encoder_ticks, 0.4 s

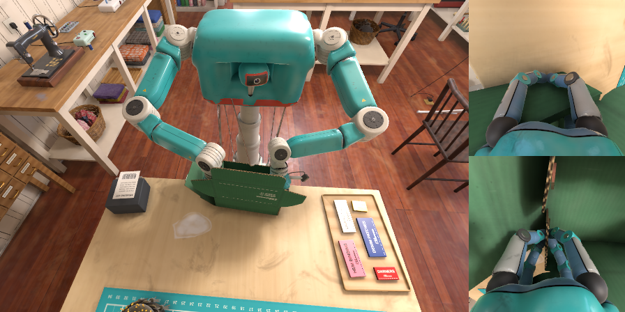R joints 67 31 -68 85 73 -87 21, 473 -104 951, 1 0 -100, 71 70 1, 0, tips 0 -7 122, 7 0 123, 0 6 122, -9 0 122. L joints 64 34 -78 101 -139 84 124, 487 130 926, 45 12 -89, 66 63 42, 15, tips 0 8 121, 8 0 121, 0 -20 121, -19 0 121. Torso joints 549. Base. Camera 831 6 1683, -58 -6 -81, -8 100 -2
2813,2396,1270,3020,2875,1060,2289,0,0,-7,122,7,0,123,0,6,122,-9,0,122,2771,2435,1161,3197,465,3005,3459,15,0,8,121,8,0,121,0,-20,121,-19,0,121,549,0,0,2048

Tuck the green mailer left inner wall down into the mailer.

2817,2397,1272,3021,2878,1056,2289,0,0,8,112,-17,0,106,0,-16,106,15,0,106,2763,2415,1142,3187,422,3016,3494,0,0,1,117,-2,0,115,0,-12,117,-9,0,117,548,0,0,2048
